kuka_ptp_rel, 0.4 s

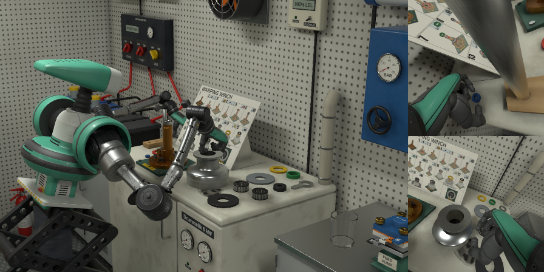R joints 21 63 35 126 85 -94 33, 450 -331 960, 1 34 -94, 100 -1 0, 9, tips 18 30 106, 18 64 108, 7 43 74, -10 40 66, -21 39 59. L joints 90 30 -46 42 85 -80 -58, 721 259 808, 1 0 -100, -49 87 -1, 21, tips 17 -22 106, 17 -72 107, 6 -44 75, -10 -40 66, -21 -39 59. Torso joints 118. Base. Camera -666 -1875 1595, 55 78 -29, 82 -58 0

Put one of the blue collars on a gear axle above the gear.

R: PTP_REL {A1 0.03, A2 0.07, A3 -0.09, A4 -0.05, A5 0.01, A6 0.06, A7 0.01}
R: GRIP(9.3)
L: PTP_REL {A1 -0.02, A2 -0.20, A3 0.10, A4 -0.37, A5 -0.12, A6 0.06, A7 -0.23}
L: GRIP(20.9)
